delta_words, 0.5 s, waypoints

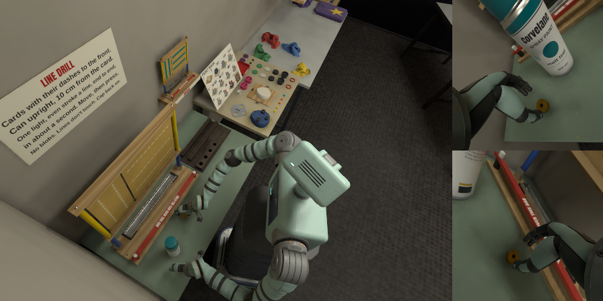R -101 1429 474, 0 100 0, -100 0 6, 42, tips 13 12 104, 20 67 106, 5 67 105. L -93 1428 186, 0 100 0, 100 0 -6, 43, tips 13 -12 104, 20 -67 105, 5 -67 105. Base. Camera 1481, 8 84 54, 100 -10 0

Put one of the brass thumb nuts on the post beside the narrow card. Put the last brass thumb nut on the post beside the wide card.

R left 1 down 40 away 1 tipaway 0 open 1t500499500i500501500m500500500 L down 40 near 1 tipaway 1 open 1t500500500i500500500m500500500 B500500500
